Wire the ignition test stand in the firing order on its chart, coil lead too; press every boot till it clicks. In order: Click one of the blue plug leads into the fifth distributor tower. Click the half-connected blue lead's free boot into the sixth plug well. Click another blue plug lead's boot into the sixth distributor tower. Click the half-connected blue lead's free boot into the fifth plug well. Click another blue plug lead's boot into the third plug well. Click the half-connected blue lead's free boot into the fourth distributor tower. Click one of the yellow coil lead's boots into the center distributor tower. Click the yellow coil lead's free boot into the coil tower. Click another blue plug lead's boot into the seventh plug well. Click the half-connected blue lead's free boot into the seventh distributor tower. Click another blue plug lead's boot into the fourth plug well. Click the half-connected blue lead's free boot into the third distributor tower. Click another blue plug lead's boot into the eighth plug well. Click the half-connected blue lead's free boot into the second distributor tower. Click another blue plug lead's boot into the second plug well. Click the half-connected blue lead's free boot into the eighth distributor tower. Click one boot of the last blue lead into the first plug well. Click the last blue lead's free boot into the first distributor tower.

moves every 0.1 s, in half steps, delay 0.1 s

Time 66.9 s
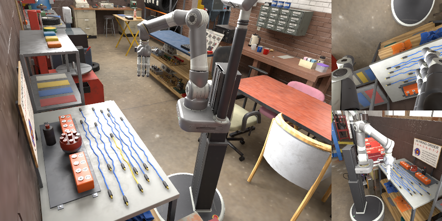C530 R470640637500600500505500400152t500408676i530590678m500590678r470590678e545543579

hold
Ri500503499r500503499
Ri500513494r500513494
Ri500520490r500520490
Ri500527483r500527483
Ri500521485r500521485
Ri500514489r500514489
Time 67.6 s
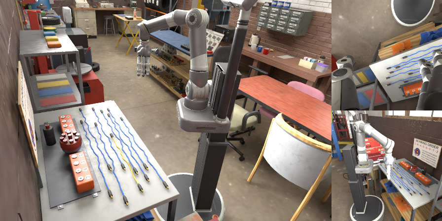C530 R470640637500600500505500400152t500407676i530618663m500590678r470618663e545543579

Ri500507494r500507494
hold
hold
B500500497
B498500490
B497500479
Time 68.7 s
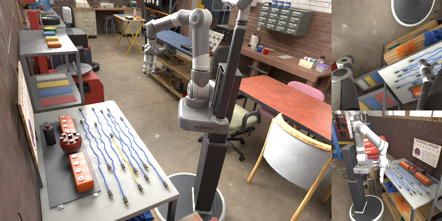C530 R487640651500600500490500401152t500407676i530625657m500590678r470625657e553543583

R501500502 B490501430
B489501427
B488501424
R502498499 B488501422
B488501422
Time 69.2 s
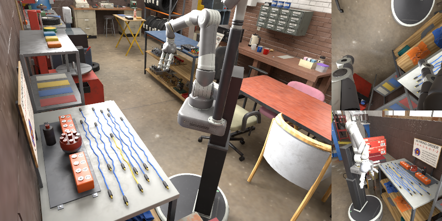C530 R523640671500600500463500407152t500407676i530625657m500590678r470625657e568543586

B488501424
B489501427
B490501430
B490501436
B491501442
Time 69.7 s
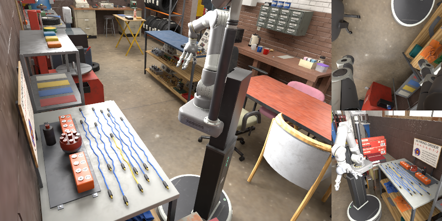C530 R563640679500600500438500422152t500407676i530625657m500590678r470625657e582543586

R499500498 B492501450
B494501458
B495500468
R496500501 B497500477
B498500487
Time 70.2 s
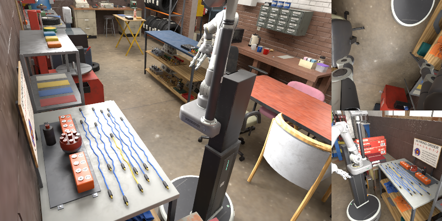C530 R587640679500600500426500433152t500407676i530625657m500590678r470625657e589543584

B502500495
R497500499 B511500496
B524500492
B537500486
B547500482
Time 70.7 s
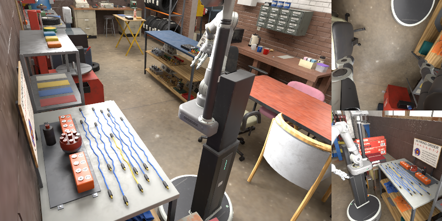C530 R586640683500600500424500435152t500407676i530625657m500590678r470625657e584543591

B554499478
B559499476
R501500502 B561499477
B560499478
B556499479
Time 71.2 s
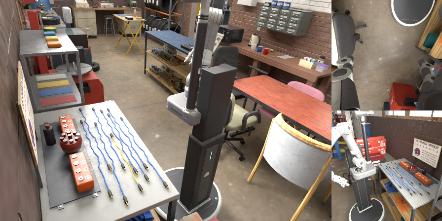C530 R576640708500600500419500441152t500407676i530625657m500590678r470625657e567543616

B548499482
R501500497 B539499486
B527500491
B514500496
B504500501
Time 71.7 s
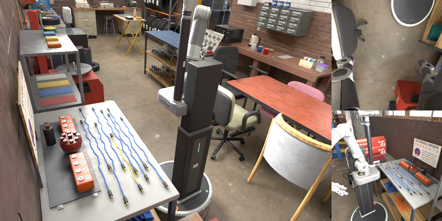C530 R571641725500600500416500446152t500407676i530625657m500590678r470625657e558543631

B500500509
B499500517
B499500524
R498500501 B500500530
B500500537
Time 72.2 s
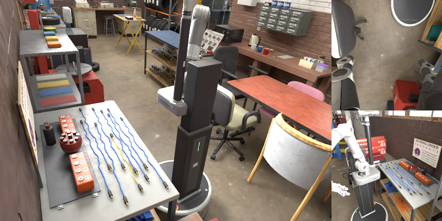C530 R565640726500600500419500442152t500407676i530625657m500590678r470625657e556543631

R498500501 B500500543
B500500549
B500500554
B500500560
B500500565
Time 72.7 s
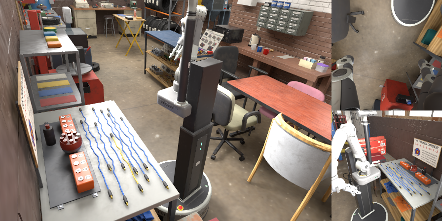C530 R541640726500600500431500428152t500407676i530625657m500590678r470625657e549543631

R497500499 B500500569
B499500573
B499500576
B500500578
B500500580
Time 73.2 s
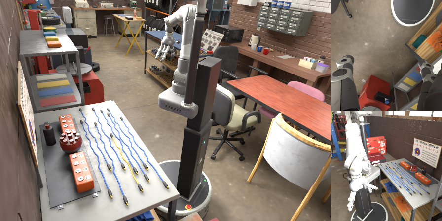C530 R506640717500600500454500411152t500407676i530625657m500590678r470625657e540543629

B500500581
B500500582
R500498500 B500500582
B500500582
R500500500 B500500580
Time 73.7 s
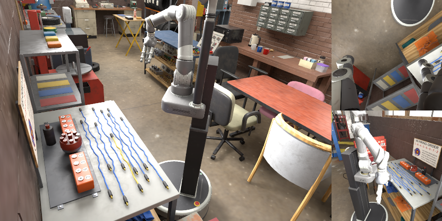C530 R470640697500600500483500401152t500407676i530625657m500590678r470625657e531543624

B500500578
B500500576
B500500572
B500500568
B500500564
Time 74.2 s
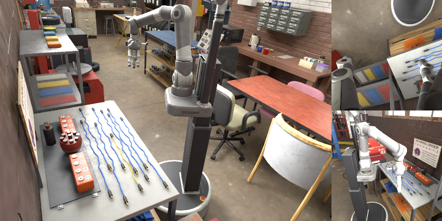C530 R445640669500600500513500401152t500407676i530625657m500590678r470625657e524543617

B500500559
B500500553
R501500502 B499500548
B499500542
B500500535
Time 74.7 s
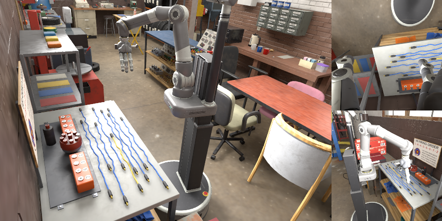C530 R433640645500600500533500406152t500407676i530625657m500590678r470625657e521543611

B500500528
R500500500 B500500521
B500500514
R501500504 B500500506
hold
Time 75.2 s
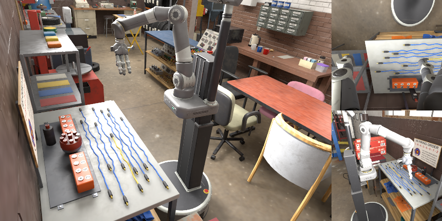C530 R429640635500600500541500409152t500407676i530625657m500590678r470625657e520543608

hold
hold
hold
R504512461508506504500t500506500m500494500
R507526422515512508500t500512500m500488500
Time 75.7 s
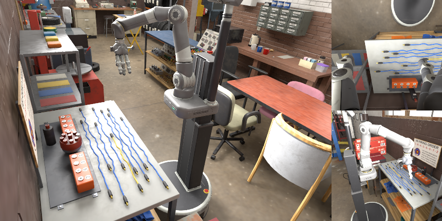C530 R429642633499600502539502408152t500409676i530625657m500588678r470625657e521543606

R510532400518522511500t500511500m500489500
R510534400517532514500t500510499m500490499
R510534413511538513500t500508499m500490499
R508534420504540513500t500507500m500489500
R506534420499544511500t500506500m500488500
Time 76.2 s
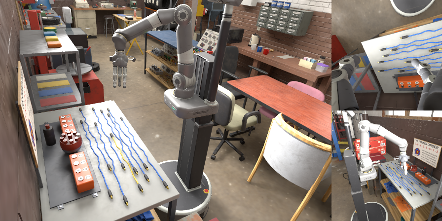C530 R432651608491598517508517402121t500425676i530625657m500569678r470625657e527541594

R505536423495548510500t500507500m500488500
R501538424490550507500t500507500m500488500
R499540425485552507500t500508499m500488500
R498542427480552504500t500508499m500488499
R499542431475550501500t500509500m500488494
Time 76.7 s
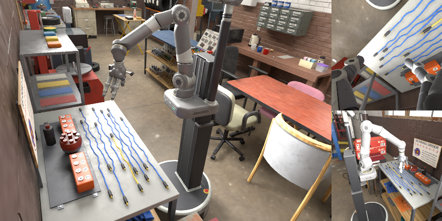C530 R432662586492599512460507409092t500435676i530625657m500551678r470625657e520542596

R497540436471550501500t500509500m500488488e462510527
R495540437470550497500t500510500m500487484
R494538441467548496500t500510500m500489488
R495538443465546494500t500510499m500489494
R495536445465544494500t500512491m500490498
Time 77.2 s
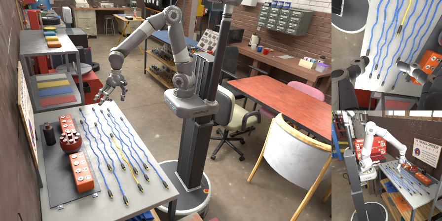C530 R431674567495599484420486442056t500450675i530625657m500529660r470625657e509545603

R494536447464544492500t500512487m500495500
R495534449462544491500t500512484m500495500
R495532451462544491500t500511489m500496500
R496530455463544491500t500509494
R496528455463544491500t500507499
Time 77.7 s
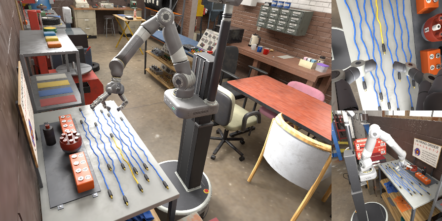C530 R429682553491590458404482481031t500467657i530625657m500522660r470625657e499551614

R498526453465546490500t500505500
R498524454467548489500t500506501
R501522456469548487500t500503500i500499501m500498499r500499501
R501522456470548486500t500505498i500495504m500492496r500495504
R501518456474548483500t500501500i500500501m500498500r500500501
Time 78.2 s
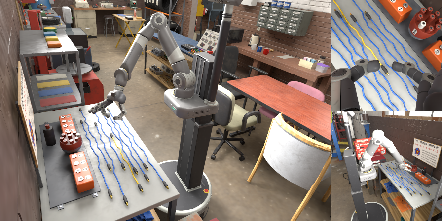C530 R429689539478577440404495529021t500474657i530623658m500519659r470623658e489563630

R503516457475550481500t500504498i500497503m500494498r500497503
R505514456479550479500t500501501i500503498m500504502r500503498
R506512458483548478500
R505510456486548475500t500500501m500505502e455568523
R507510456487548473500e454556502
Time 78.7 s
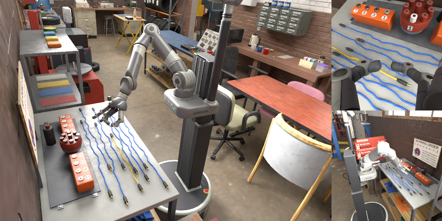C530 R430692527466572440429523567021t500476658i530625657m500520660r470625657e477582644

R510510457489548472500e453544485
R510508459493548471500e454532468
R510508457495548470500e455516451
R510508457495548470500
R510508457497548470500
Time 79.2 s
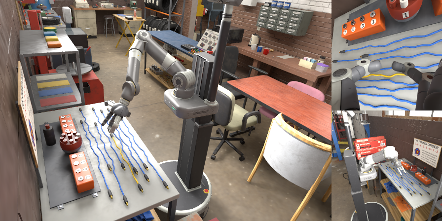C530 R432695516461578451476543587021t500476658i530625657m500521660r470625657e465590634

R510510459499546471500
R510510459501546470500e475486420
R510510459501548470500e479490421
R510512457501548468500
R509514455502546468500
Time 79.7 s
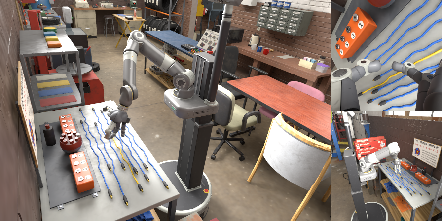C530 R435699505468589467530543585021t500476658i530625657m500521660r470625657e458586612

R507518456505544469500e482504424
R508520453504544467500e479518427
R507524450506544465500e477528428
R505526444508542464500e476538424
R506530439511538463500e475554420
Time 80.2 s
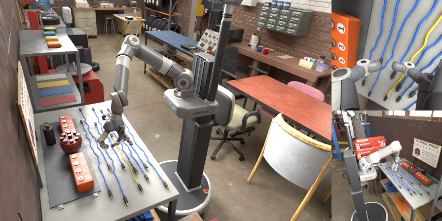C530 R437705491487597482574522563021t500476658i530625657m500521660r470625657e452592591

R507532435513532460500e474568418
R504534440512522465500e480568424
R503530449511514474500e488562435
R504518472506506486500e493540464
R501504491501502496500e498512492
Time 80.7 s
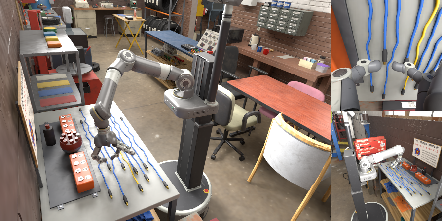C530 R439713477513599492587492548021t500476658i530625657m500521660r470625657e448608573

Re501496502
R499498503
R498504501
R498518501498496501500
R496530501498494501500
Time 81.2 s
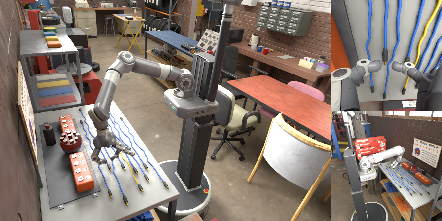C530 R439714477513599491587493549021t500476658i530625657m500521660r470625657e447609573

R494532502
R496528501500498500500
R496524501
R496518499
R492512496
